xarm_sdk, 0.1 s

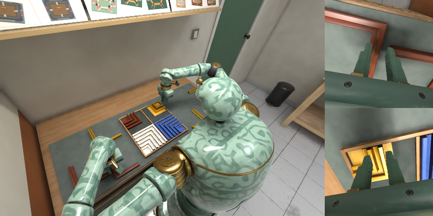R 530 -82 87, -1 0 -100, -100 -1 1, 24. L 310 396 54, -1 -1 -100, 1 100 -1, 24. Base. Camera -29 414 773, 53 -46 -71, -60 -80 7
right.set_servo_cartesian([529.9, -82.1, 86.7, 179.4, -0.1, -89.4])
right.set_gripper_position(185)
left.set_servo_cartesian([310.0, 396.0, 53.9, -179.5, -0.3, 179.1])
left.set_gripper_position(185)
base.move(0.0, 0.0, 0.0)

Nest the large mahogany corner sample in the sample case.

right.set_servo_cartesian([529.8, -82.1, 86.7, 179.4, -0.1, -89.4])
left.set_servo_cartesian([310.6, 395.2, 49.4, -179.6, -0.2, 179.2])
